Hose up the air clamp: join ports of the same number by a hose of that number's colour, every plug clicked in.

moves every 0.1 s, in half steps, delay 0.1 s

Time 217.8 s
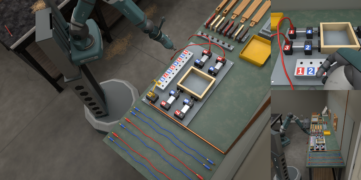C560 R507780484533577556547538420014t517527607i517568608m506544574e424659480

R422562541
R428570538506500501500
R437578536506500499500
R448588529505498497500
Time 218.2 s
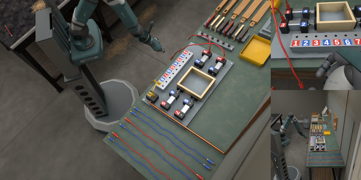C560 R491794493532574559546542422014t517527607i517568608m506544574e427661484

R459596523503498492500
R475602514502498488500
R486604508500498486500
R493600503501500484500
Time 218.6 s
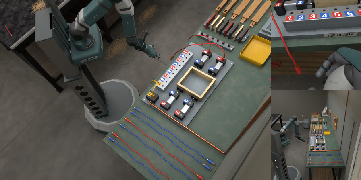C560 R483819497537570561551539424014t517527606i517568608m506544574e449684487

R496592499500500486500
R496570499500500490500
R496548499501500492500
R498524498
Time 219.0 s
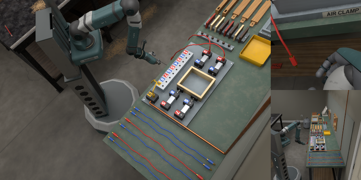C560 R483835498542567561555535424014t517527606i517568608m506544574e458705488

hold
hold
R500500498500500500500
R504500499
R521504498501502496500
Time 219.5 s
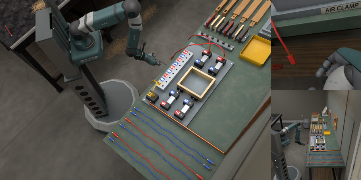C560 R483836498543567561554535424014t517527606i517568608m506544574e459706487

R541510495503504492500
R562516495504504491500
R574516493502504488500
R572516494502504488500
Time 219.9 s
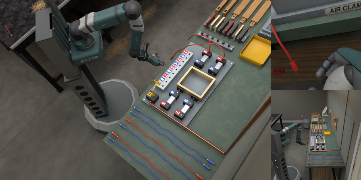C560 R491837497547563561554534423014t517527606i517568608m506544574e460709487

R567516500504502491500
R554514507501500494500
R538510515500498498500
R529506517500496498500
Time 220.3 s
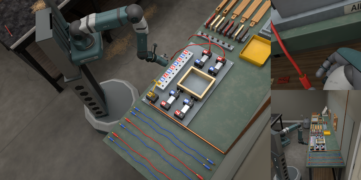C560 R507841498552559562556531423014t517527606i517568608m506544574e461716488

R522504516
R512502510500498500500
hold
hold
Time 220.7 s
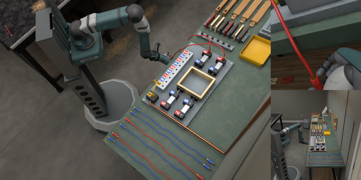C560 R511842501551558563558531424014t517527606i517568608m506544574e461717489

hold
hold
hold
R498500498
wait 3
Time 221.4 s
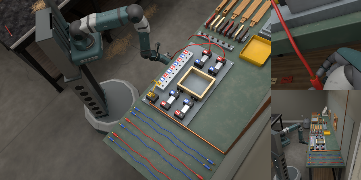C560 R511842501551559563557531424014t517527606i517568608m506544574e461717489

Rt501504500i501495500
R502500502
Rt500504500i500495500
Ri500495500
Rt500502500i501495500
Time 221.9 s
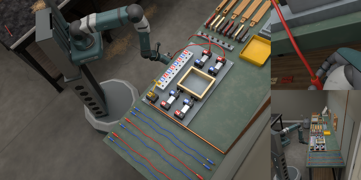C560 R511842501551559563558531424007t518531607i518562608m506544574e461717489

Rt500498500i501495500
Rt500496500i501495500
Rt500500499i500499499
Rt500504499i500498498m500500499
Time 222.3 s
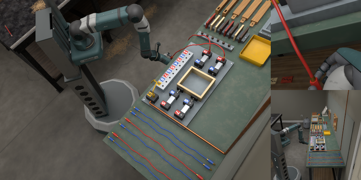C560 R511842501551559563558531424007t518529607i519557608m506544574e461717489

Rt500507498i500496497m500500497
Rt501506498
Rt501505498i501494498m500500497
Rt501507497i502492496m500500497
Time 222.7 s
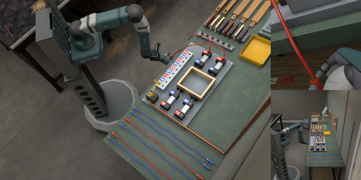C560 R511842501551559563558531424003t518533606i518558608m506544572e461717489

Rt501513494i503486492m500500497
R500496500500500502500t502520488i504480486m500500497
R495478505497496508500m500500497
R488452512494492511500t503521488i505479485m500500497
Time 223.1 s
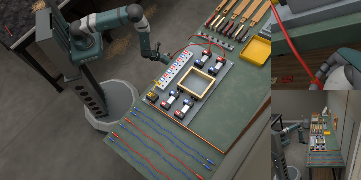C560 R511840501549560563558532425001t517535605i519557607m506544568e461714489

R485424514490488512500t503520489i504479486m500500497
R488404512486484512500m500500497
R497394506484482507500
R504392499484484499500
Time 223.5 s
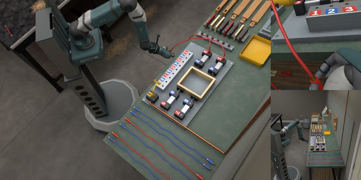C560 R508824503539569561562530427000t517535605i519556608m506544565e455697490

R509392494483484493500m500501498
R514392492483484491500
R518396489484486489500
R525400482484490485500
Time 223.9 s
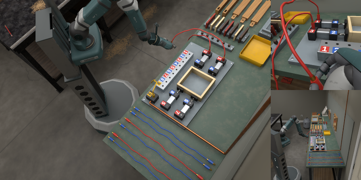C560 R510800501536575556571517432001t517535606i519556608m506545563e443677488

R540412470487496479500
R552430458492502474500
R564462448499510469500
R571490442506516468500
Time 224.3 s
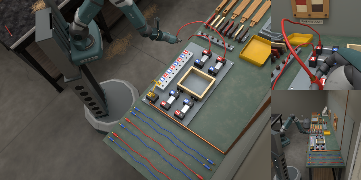C560 R522782492550570551573498431001t517535606i519556608m506545562e436669483

R571512442510518469500
R567522443511516470500
R551532452515514474500
R535540465516512480500
